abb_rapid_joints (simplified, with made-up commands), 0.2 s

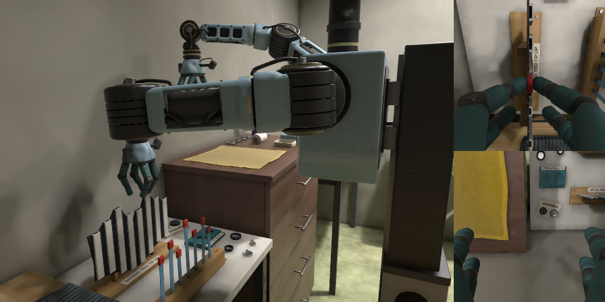R joints 130 24 -126 61 -51 94 116, 564 -217 394, 0 0 -100, 0 100 0, 112, tips 19 -66 131, 19 66 131, -19 66 131, -19 -66 131. L joints 86 22 -90 74 87 -87 52, 545 91 168, 0 0 -100, -100 1 0, 3, tips 19 10 131, 19 -9 131, -19 -23 131, -19 22 131. Torso joints 734. Base. Camera -53 731 449, 45 -87 -21, -89 -46 -2
T_ROB_R: MoveAbsJ [129.8,24.5,-126.2,60.7,-51.2,94.3,116.1], v10, fine, tool0;
T_ROB_R: g_MoveTo 111.7;
T_ROB_R: Set_thumb [18.6,-65.9,131.2];
T_ROB_R: Set_index [18.6,65.7,131.2];
T_ROB_R: Set_middle [-18.6,65.7,131.2];
T_ROB_R: Set_ring [-18.6,-65.7,131.2];
T_ROB_L: MoveAbsJ [86.3,22.3,-90.3,74.5,87.0,-87.5,51.9], v10, fine, tool0;
T_ROB_L: g_MoveTo 2.6;
T_ROB_L: Set_thumb [18.6,9.7,131.2];
T_ROB_L: Set_index [18.6,-9.1,130.6];
T_ROB_L: Set_middle [-18.6,-22.7,131.0];
T_ROB_L: Set_ring [-18.6,22.5,131.2];
Set_torso [734.2];
Set_base [0.0,0.0,0.0];

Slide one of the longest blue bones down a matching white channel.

T_ROB_R: MoveAbsJ [129.8,24.4,-126.2,60.6,-51.2,94.3,116.0], v10, fine, tool0;
T_ROB_L: MoveAbsJ [85.8,22.2,-90.4,74.3,86.6,-86.9,51.9], v30, fine, tool0;
T_ROB_L: g_MoveTo 0.0;
T_ROB_L: Set_thumb [18.6,7.1,130.3];
T_ROB_L: Set_index [18.6,-6.1,129.6];
T_ROB_L: Set_middle [-18.6,-22.9,131.3];
T_ROB_L: Set_ring [-18.6,22.1,131.3];
Set_base [-0.1,-0.1,0.0];
